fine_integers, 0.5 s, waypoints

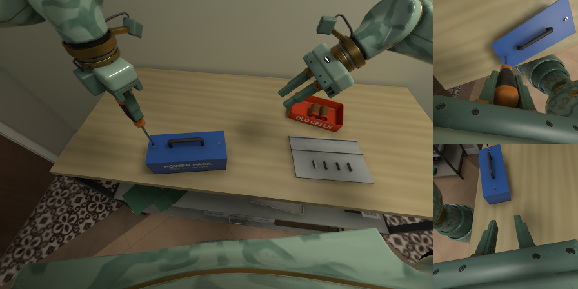R 455 -211 228, 0 66 -76, 100 0 0, 30. L 423 158 249, 0 0 -100, -71 -70 0, 29. Base. Camera 143 -6 522, 54 -5 -84, -9 -100 0
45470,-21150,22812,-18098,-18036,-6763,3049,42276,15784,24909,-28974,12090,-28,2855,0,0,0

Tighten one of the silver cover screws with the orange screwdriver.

45544,-21188,22798,-18096,-18037,-6764,3049,42217,15706,24856,-30964,-5262,-58,0,-2,-5,-1
